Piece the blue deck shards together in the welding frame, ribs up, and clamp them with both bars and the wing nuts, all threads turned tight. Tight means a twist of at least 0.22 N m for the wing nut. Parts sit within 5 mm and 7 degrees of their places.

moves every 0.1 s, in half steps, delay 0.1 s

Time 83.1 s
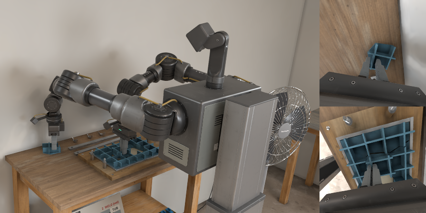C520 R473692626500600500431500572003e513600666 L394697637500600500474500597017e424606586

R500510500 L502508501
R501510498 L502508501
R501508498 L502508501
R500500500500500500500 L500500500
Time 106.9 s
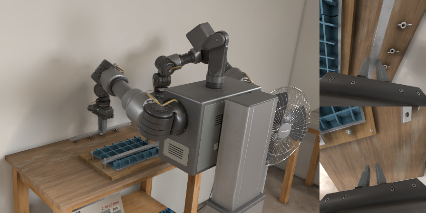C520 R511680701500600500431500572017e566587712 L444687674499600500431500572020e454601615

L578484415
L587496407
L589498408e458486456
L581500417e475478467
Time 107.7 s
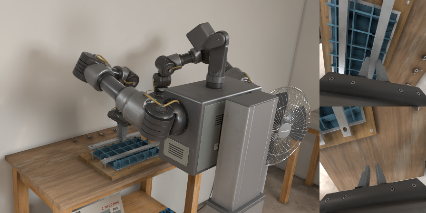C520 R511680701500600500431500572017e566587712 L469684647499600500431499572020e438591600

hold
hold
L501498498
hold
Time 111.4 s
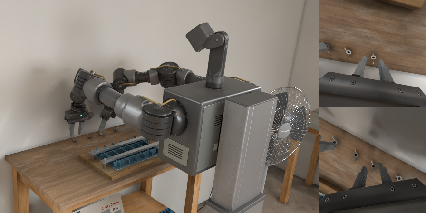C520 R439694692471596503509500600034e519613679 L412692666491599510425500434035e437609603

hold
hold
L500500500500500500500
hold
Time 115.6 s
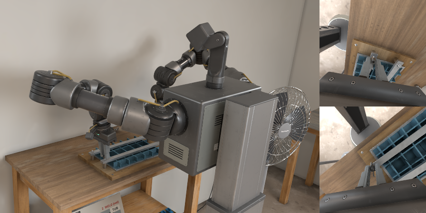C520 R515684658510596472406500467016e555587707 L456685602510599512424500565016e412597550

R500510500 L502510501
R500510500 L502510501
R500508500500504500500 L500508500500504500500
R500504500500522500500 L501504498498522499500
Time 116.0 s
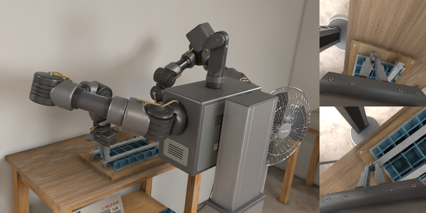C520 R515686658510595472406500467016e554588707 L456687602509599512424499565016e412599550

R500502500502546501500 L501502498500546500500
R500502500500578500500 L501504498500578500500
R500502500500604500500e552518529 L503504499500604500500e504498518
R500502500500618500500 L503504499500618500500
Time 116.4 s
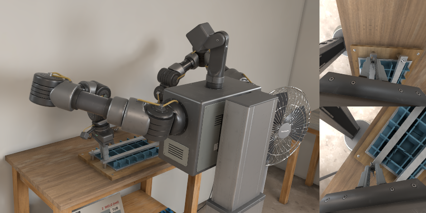C520 R515686658499596471400500503016e559591710 L456687602513599508452499588015e412599550

R500502500500616500500 L501504498500618500500
R502502501500596500500 L501504498500598500500
R502502501500574500500e504496500 L501502498500576500500e507490529
R502502501500542500500 L501502498500544500500
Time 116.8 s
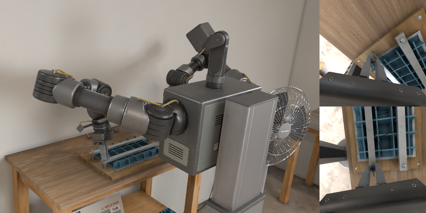C520 R514686658481596477422500562016e566593714 L456687602515599498515500599015e413598556

hold
hold
hold
R500500500500500500500 L500500500
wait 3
R500500500500500500522 L500500500500500500523
hold
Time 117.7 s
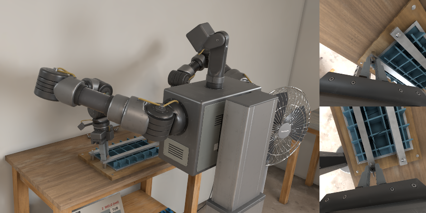C520 R514686658477596481435500576016e565593713 L456687602514599495533500594015e414597558

hold
hold
hold
hold
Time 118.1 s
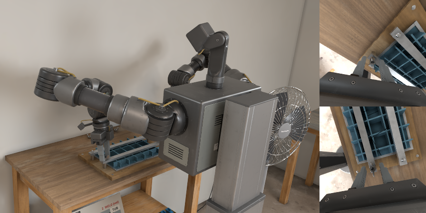C520 R514686658477596481435500576038e565592713 L456687602514599495533500594038e414597558

R506498497502500497500 L502496505501500503500
R518492492508500491500 L499490518502500508500
R532486493514500483500 L493488528506500515500
R543490506521496475500 L475490532507496520500e516466529
R544496511525492473500 L471496532507492520500e517462528
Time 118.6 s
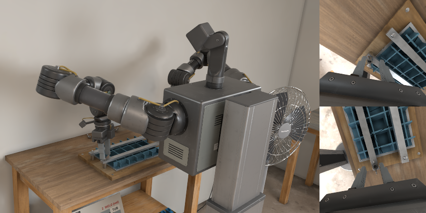C520 R517685657483597485435500576038e562589711 L456685605509600497533500594038e415595561

R539500496523486476500 L484496541507484513500e520470534
R528502474517482482500 L511500541503478506500e518490542
R508500457509480489500 L534500529501474503500
R485500453503478495500 L550500510502474501500
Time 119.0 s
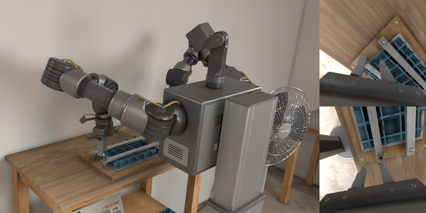C520 R524685656498600499429499570038e550582702 L453685611500600500525500597039e419590568

R465500460500478500500 L551500487500476500500
R456500476499478502500 L542500471501476498500
R455500498499480502500 L521500459500476500500
R464500523500480500500 L497500457498476499500
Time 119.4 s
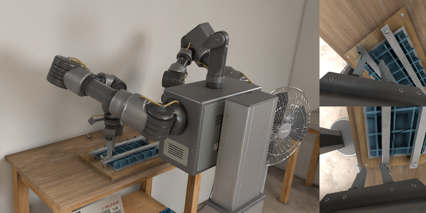C520 R520685649500600501420500560038e541581695 L461685611499600500508500600038e421590573

R480500544500480500500 L470500460498478499500
R499500555500480500500e539498529 L451500473498478499500
R521500557500480500500e551496536 L437500490500476500500
R537500548500480500500e552496534 L438502509500476500500
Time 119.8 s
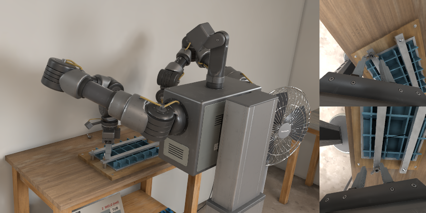C520 R515685654500600500413500550037e544582698 L459685604500600500495500600038e418591565

R549500532502482501500 L451500525500478500500
R548502509500480500500 L474500538500478500500
R539502483500480500500 L502500545499478502500
R524502461500480500500 L523500541501476503500
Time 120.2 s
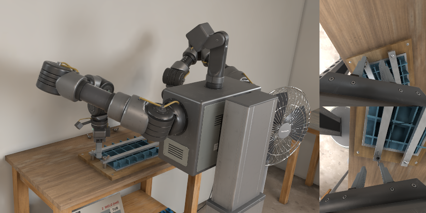C520 R523685662500600500407500536038e552582703 L448685607501600500478500597038e416592561

R504500447500480500500 L543500529502476501500e520492550
R484500447501480498500 L550500512502476501500
R469500457498480499500 L551500492501478498500
R460500477500480500500 L536500472500478500500
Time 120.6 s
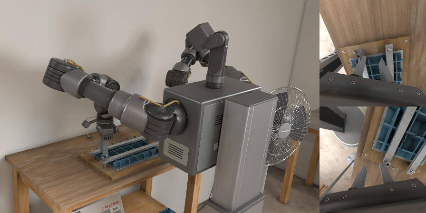C520 R525685654500600501403500524038e546581699 L454685613500600500463500593038e419591570

R459500507500480500500 L515500458500478500500
R465500531500480500500 L490500453500476500500
R476500551500480500500e528502523 L465500453499476497500
R494500559500482500500e540496527 L449500464498478499500
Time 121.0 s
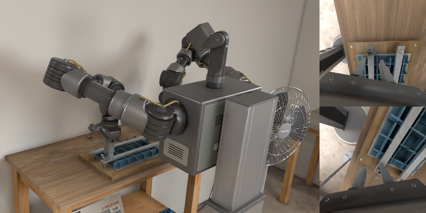C520 R518685652501600500401500512037e543582697 L459685607499600501451499587038e418591568

R512500560502482501500 L443500479498478499500
R529500546500480500500 L448500503499478502500
R543500526500480500500 L463500525500476500500
R543500501500480500500 L485500540500478500500
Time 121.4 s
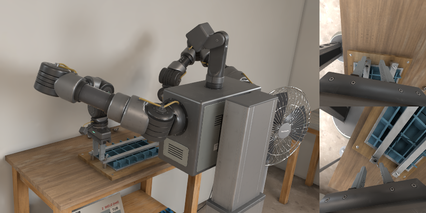C520 R518685663500600500400500497038e552582703 L448685601500600500436500577038e415592557

R540500474502480501500 L506500547500476500500
R525500455500480500500 L526500544499478502500
R507500447500480500500 L541500532501476503500
R489502450499480497500 L547500515502478501500e513492537
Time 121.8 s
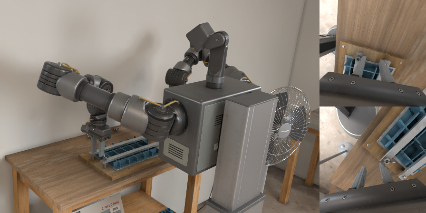C520 R525685661499600500401499484038e553582703 L448685609500600500425500566038e416593563

R472500464501480498500 L544500488500476500500
R459500484500480500500 L529500466500476500500
R455500511499480502500 L511500449501476498500
R457500536499480502500e511502509 L489500441501478498500
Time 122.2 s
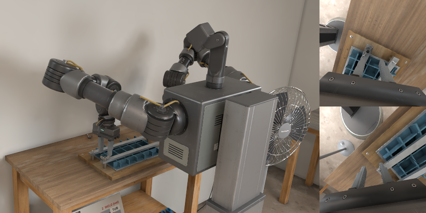C520 R521685654501600501404501471037e545582698 L456685609499600500416499554038e418592568

R471500555500482500500 L469500446498478499500
R487498559500482500500 L457500458498478499500
R508500555500480500500 L452502480498476499500
R526500540500480500500 L458502506500476500500
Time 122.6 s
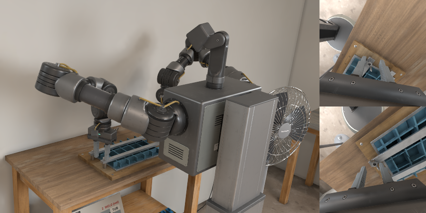C520 R515685662500600500409500459038e549583701 L451685599500600500408500540038e415593557

R540500518502480501500 L470500529499478502500
R547500494502480501500 L486500545499478502500
R543502472500480500500 L506500554500478500500
R530502455501480498500 L524500548500478500500
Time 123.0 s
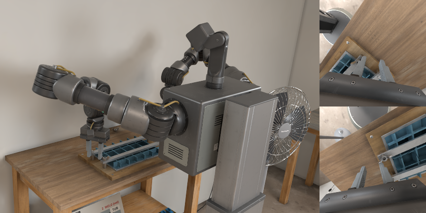C520 R520685667500600500414500448038e555582705 L445686601500600500404500528038e414594556

R511502449499482497500 L536498534502478501500e515492547
R490500453499484497500 L542498510502482501500e510490531
R469500469498488499500 L542500482e505494512
R457500487 L534500464e500498496
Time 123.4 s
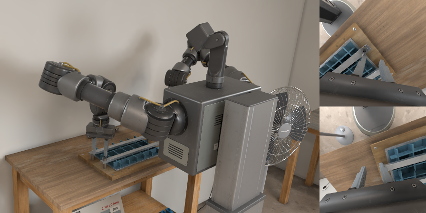C520 R525686659500600500421500438038e550582702 L449686609500600500401500513038e417593565

R453498510 L517500454
R460498521500502500500e498498499 L501500462499502497481
R479498520e505498503 L496500479
R493500508501502503480e503496499 L501500498498502499500
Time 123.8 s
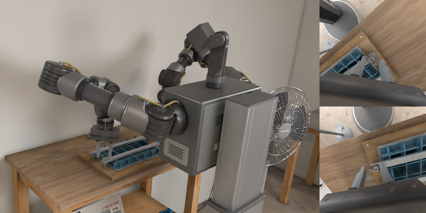C520 R517686658501600500424501435038e546583700 L455686602500600501401500511037e416593562

R495500493 L510500506
R491500488 L518500505500502500500
R493500492500500500500 L509500500500506500500
R503500499501512498500 L498500499500522500500
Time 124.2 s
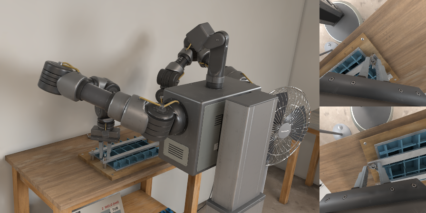C520 R515686658500600500424500436021e545582699 L456686602500600500401500512019e416592563

R503500499500542500500 L496500500500560500500
R503500499500576500500 L497500501500594500500
R503500499499602502500e503504504 L500500500502614501500e501500498
R503500499500616500500 L500500500502620501500
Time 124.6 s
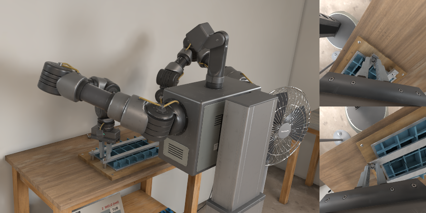C520 R515686658500600500414500449018e545583699 L456686602500600500407500536019e416593563

R503500499500620500500 L502500501500622500497
R502500501500622500500e501506503 L503500499500622500509
R500500500500622500500 L503500499500622500500e500498500
R502500501500614500500 L503500499500610500500
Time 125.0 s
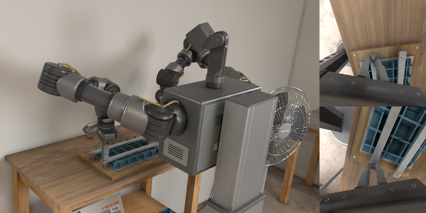C520 R515686658500600500403500522018e546584700 L456686602500600500460500592019e416593563

R502500501500596500500 L503498499500578500500
R502500501500568500500 L503498499500544500500
R502500501500536500500e499496497 L503498499500520500500
hold
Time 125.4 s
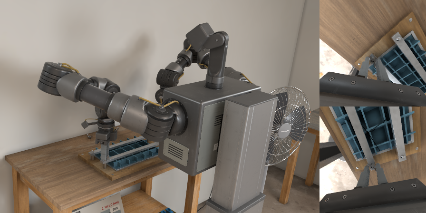C520 R515686658500600500442500582020e546585700 L456686602500600500522500598021e416593563

hold
hold
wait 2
R501500498500504500514 L503498499500504500513
hold
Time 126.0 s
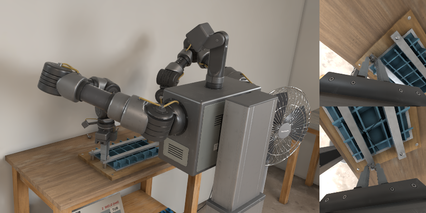C520 R515686658500600500446500584020e546584700 L456686602500600500525500597021e416593563

hold
hold
hold
hold
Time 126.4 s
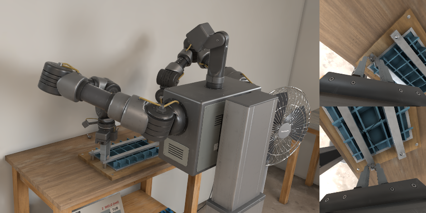C520 R515686658500600500447500585020e546584700 L456686602500600500526500597034e416593563

hold
L500500500
R500496500 L500496500
R499484502 L500484500
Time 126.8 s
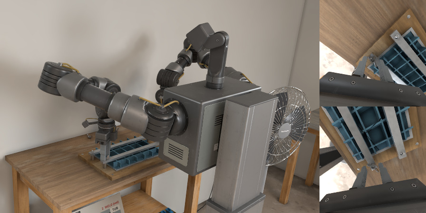C520 R515686658500600500448500585034e546584700 L456686602500600500526500596034e416593563

R495474504502502501500 L497474505500494500500
R485470514501504503500 L494472519500476500500e511464504
R464478532499510506500 L485478542502450501500e518458517
R431488558499516511500 L472488578503418502500e521472540
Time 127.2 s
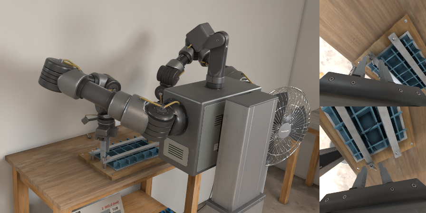C520 R513681660499600500449499586034e547581699 L455681604500600500517500599034e417590562

R406498582497522514500 L460496608505394503500e521494556
R389500596497524517500 L454500628507380504500e522510567
R383502602497526517500 L451500633508374502500e529518576
R384500600497526517500 L451500633511374501500e532522578
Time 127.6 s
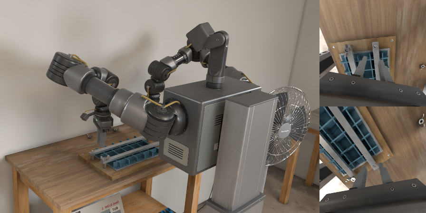C520 R498680673492600499460498592034e550583702 L449680621497600502458497591034e421587572

R383502597496526516500 L452500631511374501500e539520582
R382510599495524518500 L451500633512374500500e550514587
R383528597495524518500 L452504634514376499500e556522591
R390554594495524518500 L450514635514374499500
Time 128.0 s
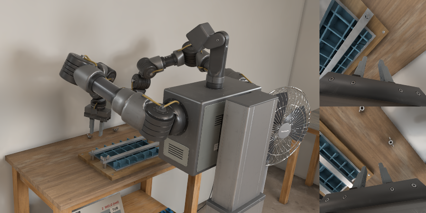C520 R472681694480598498478498598034e545590702 L438680650494600505402493519034e429590588

R408566579497520514500 L455528626514382499500
R438556553499514511500 L461542606514396499500
R465532529499508506500 L468552585512414500500e572570577
R484518512500506504500 L476554567512428500500e576568568
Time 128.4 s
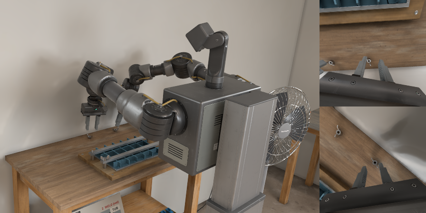C520 R457692707472596497490500600034e535604697 L429686672490599508415496448034e442601606

L483544550510444499500
R497504501 L489532533507462499500
L493516517
hold
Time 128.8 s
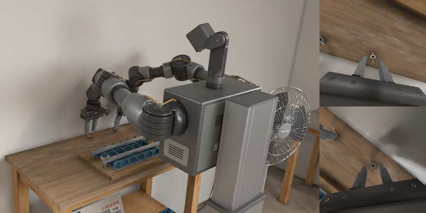C520 R455694709471596498492500600034e534607696 L426694681489599509438500422034e455612617

hold
hold
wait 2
R498502499 L498502499
R498504499 L499506497500498500500
